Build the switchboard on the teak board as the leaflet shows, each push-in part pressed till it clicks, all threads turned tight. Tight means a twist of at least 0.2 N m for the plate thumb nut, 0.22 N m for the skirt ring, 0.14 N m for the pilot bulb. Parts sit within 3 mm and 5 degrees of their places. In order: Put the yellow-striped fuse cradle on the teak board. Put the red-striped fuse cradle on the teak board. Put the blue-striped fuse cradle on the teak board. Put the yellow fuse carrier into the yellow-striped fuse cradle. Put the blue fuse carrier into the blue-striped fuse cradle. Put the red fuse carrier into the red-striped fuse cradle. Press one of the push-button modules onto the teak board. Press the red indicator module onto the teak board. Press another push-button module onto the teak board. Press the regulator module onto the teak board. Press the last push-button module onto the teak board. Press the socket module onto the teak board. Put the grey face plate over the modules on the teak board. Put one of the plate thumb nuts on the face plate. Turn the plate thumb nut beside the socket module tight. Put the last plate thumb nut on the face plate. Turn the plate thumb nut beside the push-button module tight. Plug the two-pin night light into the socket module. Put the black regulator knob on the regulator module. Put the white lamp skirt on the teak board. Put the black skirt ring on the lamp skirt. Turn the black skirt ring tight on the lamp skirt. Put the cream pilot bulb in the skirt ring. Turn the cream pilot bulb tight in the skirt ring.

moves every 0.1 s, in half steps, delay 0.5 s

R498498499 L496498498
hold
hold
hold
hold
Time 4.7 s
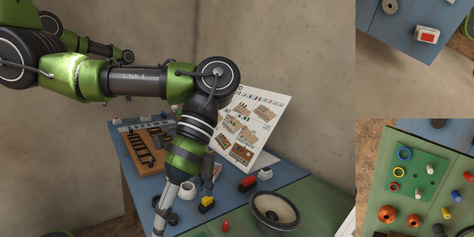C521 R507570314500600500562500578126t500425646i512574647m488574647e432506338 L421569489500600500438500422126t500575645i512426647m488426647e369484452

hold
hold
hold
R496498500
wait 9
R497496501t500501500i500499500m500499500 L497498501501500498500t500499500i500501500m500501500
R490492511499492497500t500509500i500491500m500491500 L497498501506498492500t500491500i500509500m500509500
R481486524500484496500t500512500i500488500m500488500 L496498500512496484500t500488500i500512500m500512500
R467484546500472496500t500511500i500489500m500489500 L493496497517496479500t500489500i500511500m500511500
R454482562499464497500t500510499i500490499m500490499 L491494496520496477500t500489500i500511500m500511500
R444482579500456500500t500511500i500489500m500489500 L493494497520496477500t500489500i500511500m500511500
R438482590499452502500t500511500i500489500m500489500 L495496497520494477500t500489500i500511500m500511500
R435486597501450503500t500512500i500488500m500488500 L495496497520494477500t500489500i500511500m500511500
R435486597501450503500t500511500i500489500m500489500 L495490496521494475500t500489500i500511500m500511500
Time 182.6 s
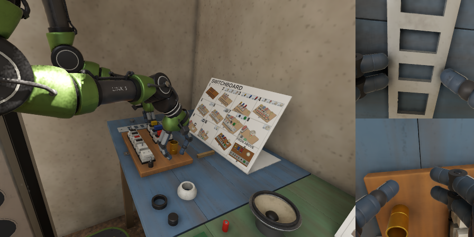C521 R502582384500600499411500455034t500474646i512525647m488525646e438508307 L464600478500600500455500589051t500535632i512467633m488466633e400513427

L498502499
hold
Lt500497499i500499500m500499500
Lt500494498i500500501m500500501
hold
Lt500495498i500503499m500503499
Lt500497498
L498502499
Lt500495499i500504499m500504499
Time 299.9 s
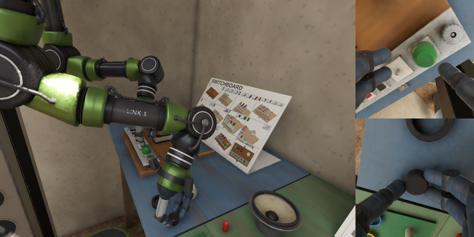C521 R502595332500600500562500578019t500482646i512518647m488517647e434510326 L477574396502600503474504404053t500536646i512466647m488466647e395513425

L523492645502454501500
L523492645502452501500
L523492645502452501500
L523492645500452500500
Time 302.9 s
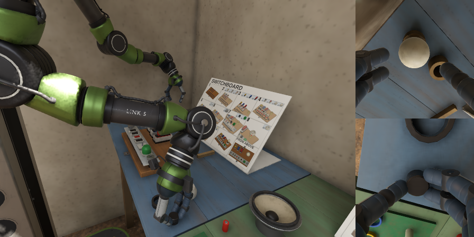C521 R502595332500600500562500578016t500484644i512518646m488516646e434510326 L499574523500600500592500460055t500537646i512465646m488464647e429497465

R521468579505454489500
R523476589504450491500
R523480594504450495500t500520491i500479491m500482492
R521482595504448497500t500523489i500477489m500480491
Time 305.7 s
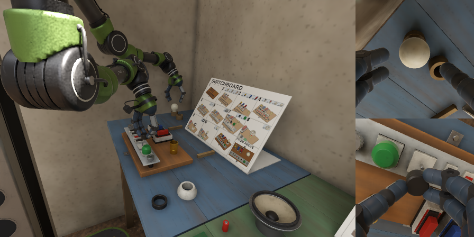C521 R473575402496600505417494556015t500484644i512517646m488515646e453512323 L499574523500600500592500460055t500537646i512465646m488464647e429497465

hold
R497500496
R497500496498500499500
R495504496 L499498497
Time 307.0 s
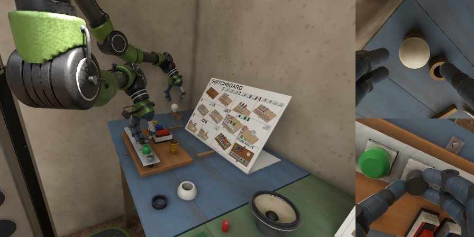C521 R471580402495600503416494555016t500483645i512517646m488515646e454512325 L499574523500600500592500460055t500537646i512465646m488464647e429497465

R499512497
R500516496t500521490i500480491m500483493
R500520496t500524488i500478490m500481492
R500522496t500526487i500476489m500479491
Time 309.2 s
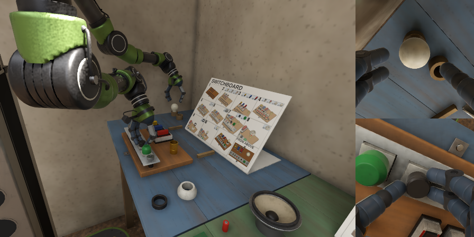C521 R471584402495600503416494555022t500481644i512522646m488520646e454513325 L499574523500600500592500460055t500537646i512465646m488464647e429497465

R530446466498502499500t500486501i500513500m500513500
R551454440498504499500t500477502i500521501m500521501
R572476417499506497500
R582494404499506497500t500487500
R589508399497506496500t500495500m500505500
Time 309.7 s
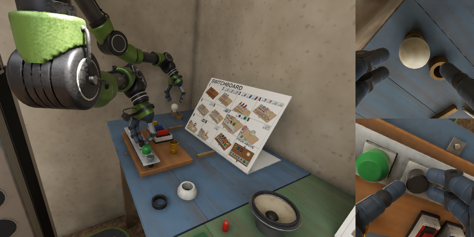C521 R471580402495600503416494555022t500481644i512521646m488520646e454512325 L499574523500600500592500460055t500537646i512465646m488464647e429497465

R591514395497506496500
R591518395498506495500i500501500
R591520395498506495500t500499500
R590522397496506494500
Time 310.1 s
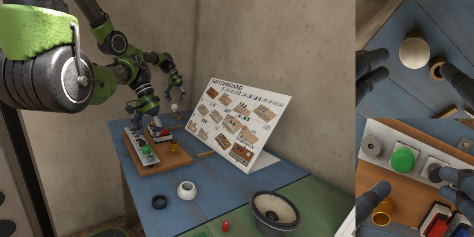C521 R478573395495600502417495556058t500462646i512537647m488537647e452512318 L499574523500600500592500460055t500537646i512465646m488464647e429497465

R587528400
R576542412498504495500
R562556428498504495500
R541558453
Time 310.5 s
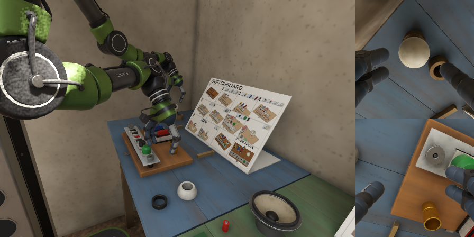C521 R493574379496600502419496559068t500457645i512542647m488542647e445510310 L499574523500600500592500460055t500537646i512465646m488464647e429497465

R522552473
R511534487
R503518495
hold
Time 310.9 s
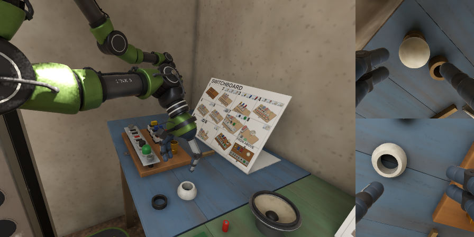C521 R507579363498600501421498561068t500456645i512542647m488542647e435509311 L499574523500600500592500460055t500537646i512465646m488464647e429497465

hold
hold
R498518499
R500536500
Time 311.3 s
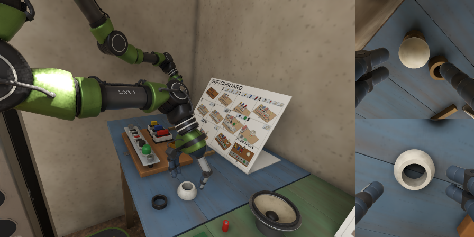C521 R512587357499600500422499562069t500456645i512542647m488542647e434509314 L499574523500600500592500460055t500537646i512465646m488464647e429497465

R500548500
R500546500
R498530499
R498516499
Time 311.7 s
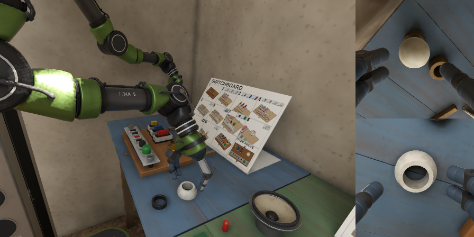C521 R512588357500600500422500562069t500456645i512542647m488542647e434509314 L499574523500600500592500460055t500537646i512465646m488464647e429497465

hold
Rt500504500i500496500m500496500
Rt500512500i500489500m500488500
Rt500508499i500494499m500494499
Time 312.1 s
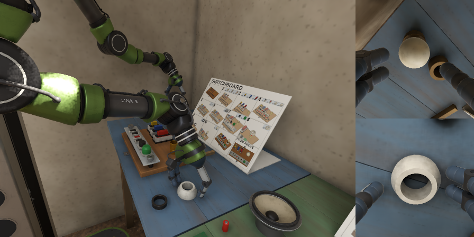C521 R512595357500600500422500562069t500456645i512542647m488542647e436510316 L499574523500600500592500460055t500537646i512465646m488464647e429497465

Rt500502500i500498500m500498500
Rt500502500i500498500m500498500
Rt500515497i500488498m500488498
Rt500527492i500479495m500479495
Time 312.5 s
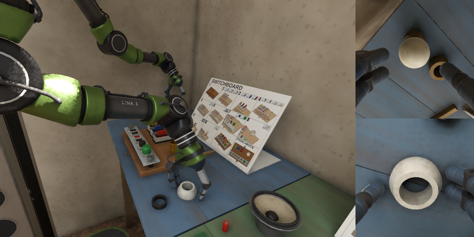C521 R512596357500600500422500562065t500458645i512540647m488541647e436510316 L499574523500600500592500460055t500537646i512465646m488464647e429497465

Rt500531489i500475493m500475493
Rt500527491i500477494m500478494
Rt500525493m500478495
Rt500523493i500478495m500479495
Rt500522494i500479495m500480495
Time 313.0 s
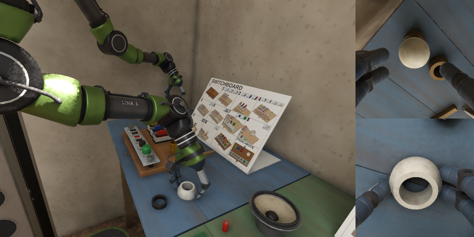C521 R512596357500600500422500562051t500466645i512534647m488534647e436510316 L499574523500600500592500460055t500537646i512465646m488464647e429497465

Ri500480496m500481496
Rt500521495
Ri500481496
R498490499m500482496
R497476501t500521495
R495458515i500482496
R490446539500498500500t500520495m500483496
R483438567500496500500
R478436596500494500500
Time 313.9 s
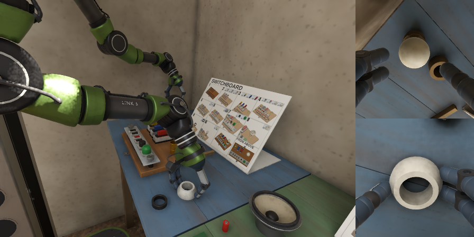C521 R512596357500600500422500562050t500467645i512534647m488533646e436510316 L499574523500600500592500460055t500537646i512465646m488464647e429497465

R472438613501492503500
R470444626501492503500
R467448631501492503500
R466454635501494503500
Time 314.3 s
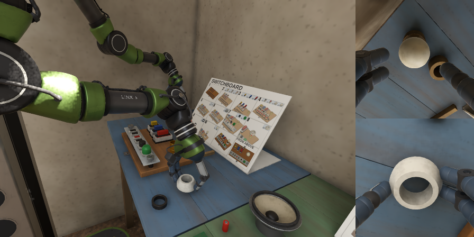C521 R511590361500600500421500562050t500467645i512534647m488533646e436510315 L499574523500600500592500460055t500537646i512465646m488464647e429497465

R466462630501494503500
R468476620501494503500
R476494595
R484516561502496501500
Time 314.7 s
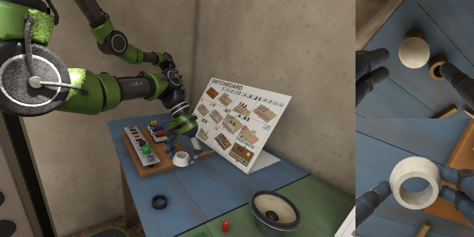C521 R507581378500600500419500559050t500467645i512534647m488533646e444511317 L499574523500600500592500460055t500537646i512465646m488464647e429497465

R492524530
hold
hold
hold
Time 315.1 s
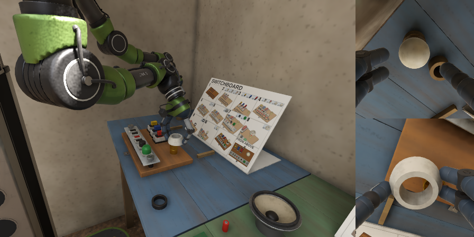C521 R502575399499600500417499556050t500467645i512534647m488533646e453513328 L499574523500600500592500460055t500537646i512465646m488464647e429497465

hold
hold
hold
hold
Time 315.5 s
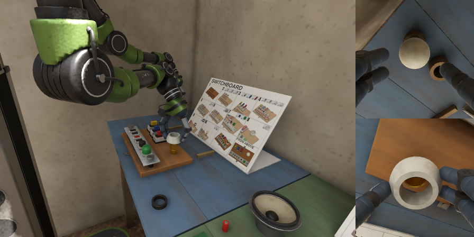C521 R501578405499600500416499555050t500467645i512534647m488533646e455513334 L499574523500600500592500460055t500537646i512465646m488464647e429497465

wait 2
R497498496
R497500496498500499500
R497502496
R497506496
R499508497
R499510497
R499512497
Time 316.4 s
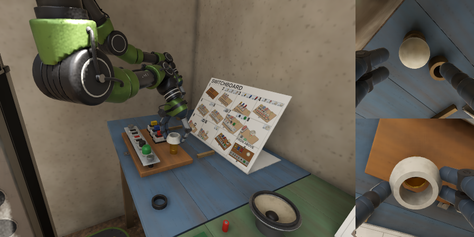C521 R501578405499600500416499555050t500467645i512534647m488533646e455513334 L499574523500600500592500460055t500537646i512465646m488464647e429497465

R499514497
R499514497
R499514497
R499512497
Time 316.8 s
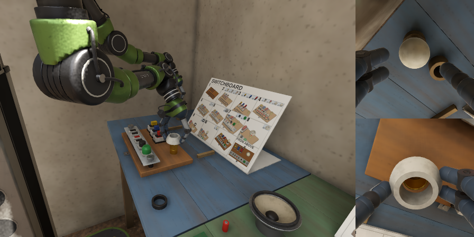C521 R501579405499600500416500555050t500467645i512534647m488533646e455513334 L499574523500600500592500460055t500537646i512465646m488464647e429497465

R499512497
R498512499500500500500
R498514499
R498514499
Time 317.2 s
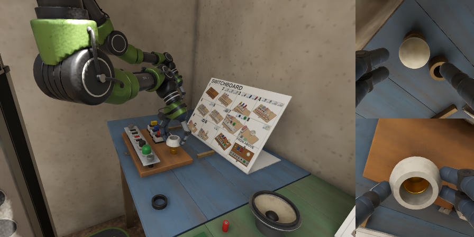C521 R501581405499600500416499555050t500467645i512534647m488533646e455513335 L499574523500600500592500460055t500537646i512465646m488464647e429497465

R499514497
R499512497
R499512497
R499514497
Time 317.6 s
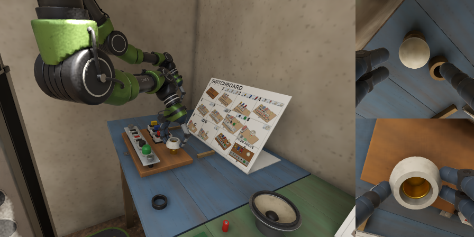C521 R501584405499600500416500555050t500467645i512534647m488533646e456513335 L499574523500600500592500460055t500537646i512465646m488464647e429497465

R501514498
R501514498
R499512497
R498512499
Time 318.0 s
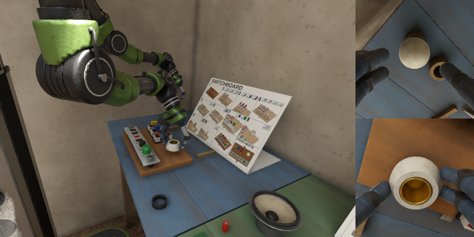C521 R501586405499600499416500555050t500467645i512534647m488533646e456513335 L499574523500600500592500460055t500537646i512465646m488464647e429497465

R498512499
R498514499
R499514497
R499512497
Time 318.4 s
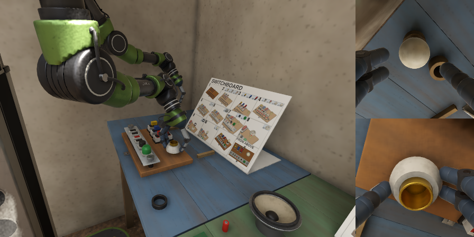C521 R501588405499600499416500555050t500467645i512534647m488533646e456513336 L499574523500600500592500460055t500537646i512465646m488464647e429497465

hold
R499498497
hold
hold
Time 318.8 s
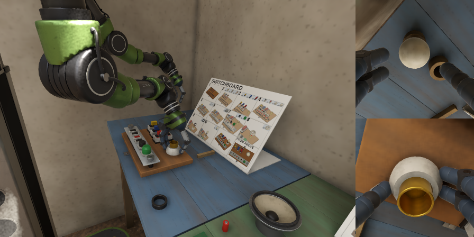C521 R501591405499600499416500555050t500467645i512534647m488533646e456512337 L499574523500600500592500460055t500537646i512465646m488464647e429497465

hold
hold
hold
Rt500513497i500488498m500489498
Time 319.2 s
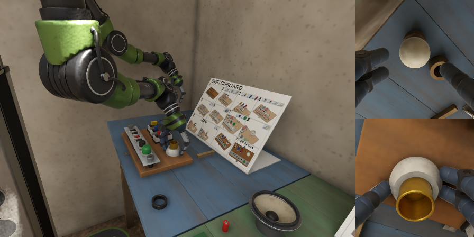C521 R501592405499600500416499555050t500467645i512534646m488533646e456512337 L499574523500600500592500460055t500537646i512465646m488464647e429497465

Rt500503500i500497500m500497500
Rt500499500i500501500m500501500
Rt500498500i500502500m500502500
Rt500497500i500503500m500503500
Rt500495500i500505500m500505500
Rt500495500i500505500m500505500
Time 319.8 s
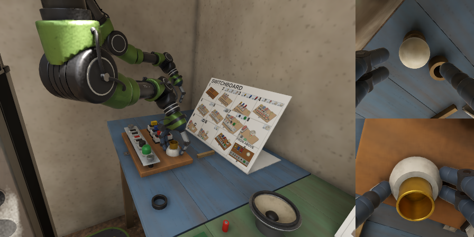C521 R501591405499600499416500555050t500467645i512534646m488533646e456513337 L499574523500600500592500460055t500537646i512465646m488464647e429497465

Ri500503500
hold
Rt500499501
R499496497
R499484497
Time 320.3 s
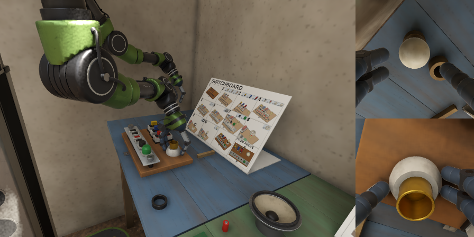C521 R501591405499600499416500555057t500462645i512537647m488536647e456512337 L499574523500600500592500460055t500537646i512465646m488464647e429497465

R499468497
R499456497
R499448493500504500500t500505500i500495500m500495500
R497438479500512500500
R495434460500522500500t500505500i500495500
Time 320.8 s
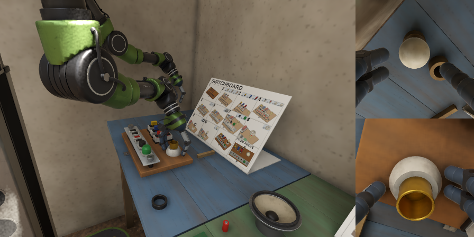C521 R501591405499600499416500555065t500458646i512540647m488540646e456512337 L499574523500600500592500460055t500537646i512465646m488464647e429497465

R490440437500532500500t500505499i500496500m500496500
R488452421500540500500t500501500i500499500m500499500
R486468409503546499500
R486480402505548498500t500499500
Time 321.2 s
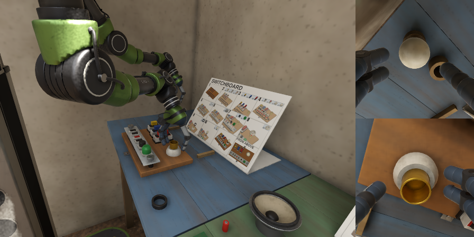C521 R501584404499600499417500556061t500460646i512538647m488538646e456513335 L499574523500600500592500460055t500537646i512465646m488464647e429497465

R484488396509548495500
R483494394512548493500
R483500394514548494500
R484506396513548495500
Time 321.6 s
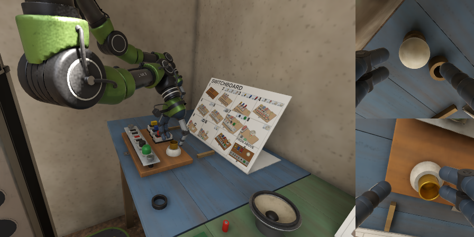C521 R499575395499600500428499569053t500465645i512534647m488534647e453513329 L499574523500600500592500460055t500537646i512465646m488464647e429497465

R485510399510550498500
R485514404505550498500
R486520411502550501500
R487526416498550504500
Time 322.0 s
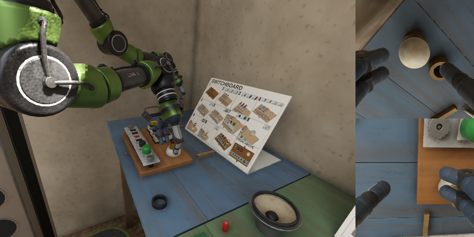C521 R497573379502600506449496586054t500464645i512535647m488535647e447511317 L499574523500600500592500460055t500537646i512465646m488464647e429497465

R488534423495548506500
R489542430491546509500
R490552442488540510500
R492556456488534512500
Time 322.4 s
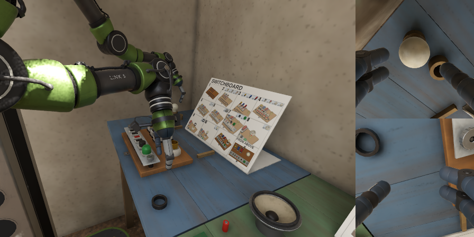C521 R495575363506599510474492596054t500464645i512535647m488535647e436508306 L499574523500600500592500460055t500537646i512465646m488464647e429497465

R494556471488524510500
R497550483
R498532490496506503500
R498516495
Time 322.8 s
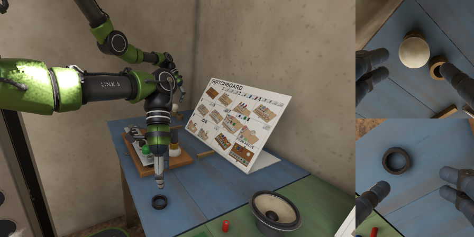C521 R493581351505600506501494600054t500464645i512535647m488535647e429506307 L499574523500600500592500460055t500537646i512465646m488464647e429497465

hold
hold
hold
R500512500
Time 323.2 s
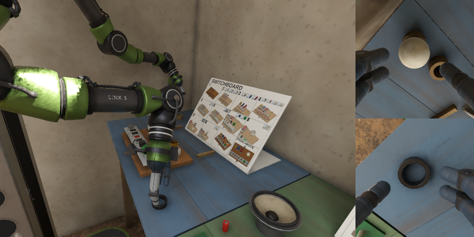C521 R492590346500600500514500599054t500464645i512535647m488535647e430508312 L499574523500600500592500460055t500537646i512465646m488464647e429497465

R500524500
R500532500
R498530499
R498520499
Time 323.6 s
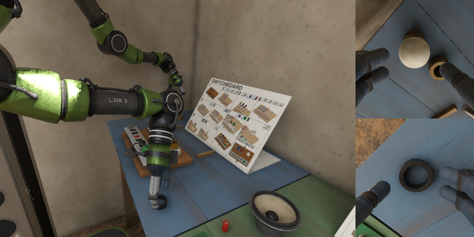C521 R492591346500600500514500599054t500464645i512535647m488535647e430508312 L499574523500600500592500460055t500537646i512465646m488464647e429497465

hold
hold
Rt500504500i500496500m500496500
Rt500512500i500488500m500488500
